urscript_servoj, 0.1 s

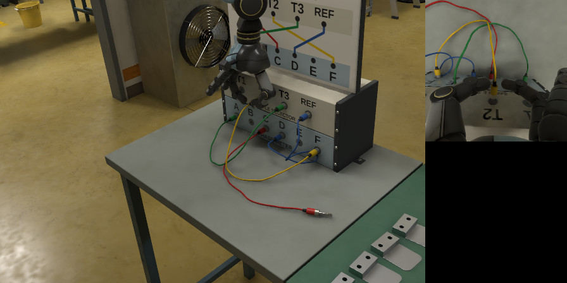R joints -15 85 -35 62 -132 -51 53, 860 -37 139, -7 0 -100, -18 98 1, 20, tips 0 -23 158, 30 123 158, 0 20 160, -30 122 159. Torso joints 935. Camera 190 -979 735, 43 74 -52, 83 -55 -10
servoj([-0.2611, 1.4761, -0.6108, 1.0857, -2.3010, -0.8878, 0.9240])
rq_move(222)
set_thumb([0.000, -0.023, 0.158])
set_index([0.030, 0.123, 0.158])
set_middle([0.000, 0.020, 0.160])
set_ring([-0.030, 0.122, 0.159])
set_torso([0.935])

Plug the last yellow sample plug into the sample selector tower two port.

servoj([-0.2504, 1.4237, -0.5462, 1.1961, -2.2484, -0.7324, 0.8071])
rq_move(221)
set_index([0.030, 0.125, 0.157])
set_middle([0.000, 0.021, 0.160])
set_ring([-0.030, 0.125, 0.156])
